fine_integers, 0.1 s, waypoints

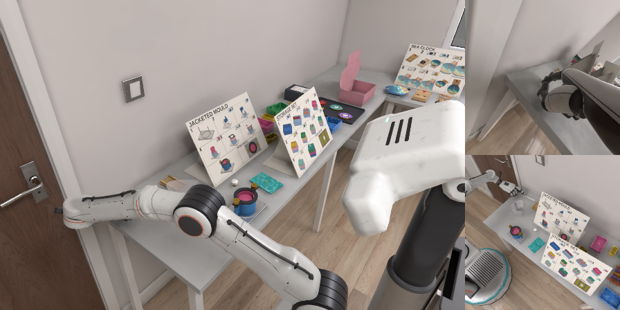R 806 42 -3, 6 -18 -98, 34 -92 18, 0, tips 46 111 134, 41 157 172, 7 58 91, -14 54 83, -32 53 78. Base. Camera -30 474 879, 50 -66 -56, -80 -61 1
80604,4166,-271,29100,5267,410,0,4608,11081,13415,4065,15741,17170,743,5750,9097,-1418,5354,8306,-3153,5293,7767,0,0,0

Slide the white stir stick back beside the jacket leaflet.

82551,4061,-485,29166,5300,370,0,4598,11095,13407,4101,15677,17161,740,5717,9155,-1419,5339,8335,-3127,5296,7751,-30,8,-2
